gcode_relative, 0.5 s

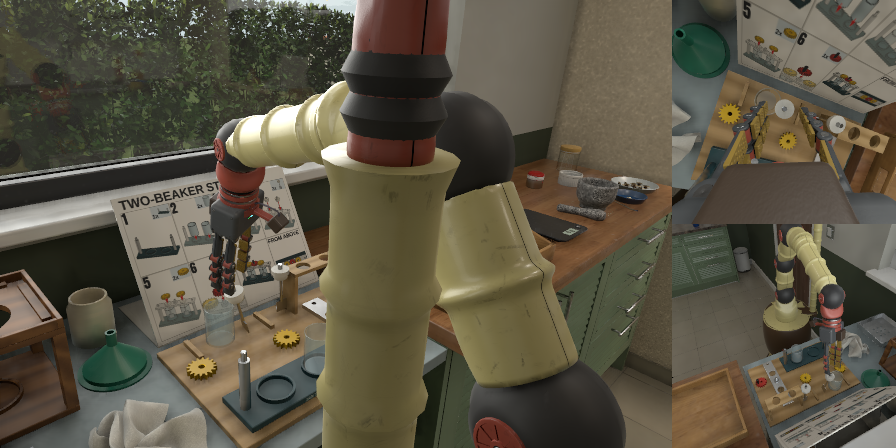R 652 220 159, 32 7 -95, 76 -61 21, 51. Base. Camera -194 260 601, 89 -25 -38, -25 -97 4

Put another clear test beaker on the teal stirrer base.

G91 G1 X10.5 Y2.0 Z-31.3
